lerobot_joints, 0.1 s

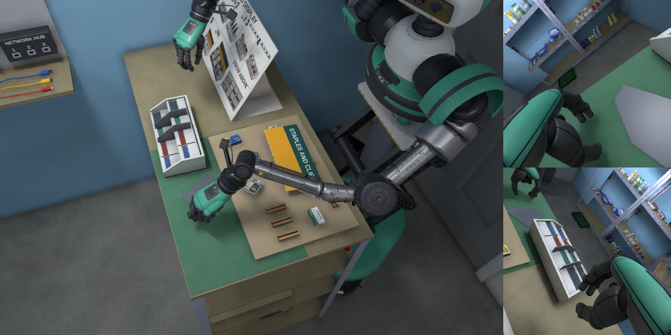R joints 124 64 -123 89 113 -47 -17, 569 -320 1049, 1 1 -100, 85 53 1, 17, tips 15 31 124, 23 63 125, 7 63 125, -10 40 66, -21 38 59. L joints 56 17 -46 69 22 -71 38, 658 114 895, 0 1 -100, -100 -5 0, 40, tips 15 -19 124, 24 -75 126, 6 -75 125, -10 -40 67, -21 -39 60. Torso joints 293. Base. Camera 756 674 1926, -21 -53 -82, -94 34 3
{"right_j1.pos": 123.6, "right_j2.pos": 64.3, "right_j3.pos": -123.5, "right_j4.pos": 88.6, "right_j5.pos": 112.5, "right_j6.pos": -47.1, "right_j7.pos": -16.7, "right_grip.pos": 18, "right_thumb_x.pos": 14.7, "right_thumb_y.pos": 30.8, "right_thumb_z.pos": 124.1, "right_index_x.pos": 23.3, "right_index_y.pos": 63.2, "right_index_z.pos": 125.4, "right_middle_x.pos": 6.5, "right_middle_y.pos": 63.2, "right_middle_z.pos": 125.4, "right_ring_x.pos": -9.8, "right_ring_y.pos": 40.1, "right_ring_z.pos": 65.9, "right_little_x.pos": -21.3, "right_little_y.pos": 38.5, "right_little_z.pos": 59.1, "left_j1.pos": 56.0, "left_j2.pos": 16.7, "left_j3.pos": -46.0, "left_j4.pos": 69.2, "left_j5.pos": 22.0, "left_j6.pos": -70.6, "left_j7.pos": 38.0, "left_grip.pos": 42, "left_thumb_x.pos": 15.4, "left_thumb_y.pos": -19.3, "left_thumb_z.pos": 124.2, "left_index_x.pos": 24.1, "left_index_y.pos": -74.8, "left_index_z.pos": 125.5, "left_middle_x.pos": 6.0, "left_middle_y.pos": -74.7, "left_middle_z.pos": 125.2, "left_ring_x.pos": -9.8, "left_ring_y.pos": -40.2, "left_ring_z.pos": 66.5, "left_little_x.pos": -21.3, "left_little_y.pos": -39.2, "left_little_z.pos": 59.7, "t1.pos": 293.0, "forward.pos": 0.0, "left.pos": 0.0, "turn_left.pos": 0.0}

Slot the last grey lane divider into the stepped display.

{"right_j1.pos": 123.6, "right_j2.pos": 64.4, "right_j3.pos": -123.5, "right_j4.pos": 88.6, "right_j5.pos": 112.5, "right_j6.pos": -47.1, "right_j7.pos": -16.6, "right_grip.pos": 19, "right_thumb_x.pos": 14.7, "right_thumb_y.pos": 30.5, "right_thumb_z.pos": 124.1, "right_index_x.pos": 23.5, "right_index_y.pos": 63.0, "right_index_z.pos": 125.4, "right_middle_x.pos": 6.5, "right_middle_y.pos": 63.2, "right_middle_z.pos": 125.3, "right_ring_x.pos": -9.8, "right_ring_y.pos": 40.3, "right_ring_z.pos": 65.5, "right_little_x.pos": -20.8, "right_little_y.pos": 38.7, "right_little_z.pos": 58.6, "left_j1.pos": 57.2, "left_j2.pos": 8.9, "left_j3.pos": -48.6, "left_j4.pos": 66.5, "left_j5.pos": 14.7, "left_j6.pos": -74.9, "left_j7.pos": 47.2, "left_grip.pos": 42, "left_thumb_x.pos": 15.4, "left_thumb_y.pos": -19.3, "left_thumb_z.pos": 124.2, "left_index_x.pos": 24.2, "left_index_y.pos": -74.8, "left_index_z.pos": 125.5, "left_middle_x.pos": 6.0, "left_middle_y.pos": -74.0, "left_middle_z.pos": 125.4, "left_ring_x.pos": -9.9, "left_ring_y.pos": -40.1, "left_ring_z.pos": 66.0, "left_little_x.pos": -21.1, "left_little_y.pos": -39.1, "left_little_z.pos": 59.6, "t1.pos": 293.0, "forward.pos": 0.0, "left.pos": -0.1, "turn_left.pos": 0.0}
